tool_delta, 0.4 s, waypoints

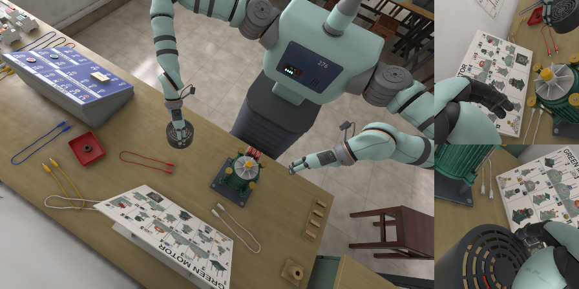R -40 727 405, 0 100 0, 23 0 -97, 81, tips 14 -20 98, 18 97 100, 4 95 103. L 345 557 214, -1 100 0, 97 1 25, 50, tips 12 -8 104, 20 -70 105, 5 -71 105. Base. Camera 1659, 13 89 44, 99 -15 0

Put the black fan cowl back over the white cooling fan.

R529528417500501500500t497506502i499487504m501489502 L481530499499500500501t500500500i500500500m500499500 B500500500
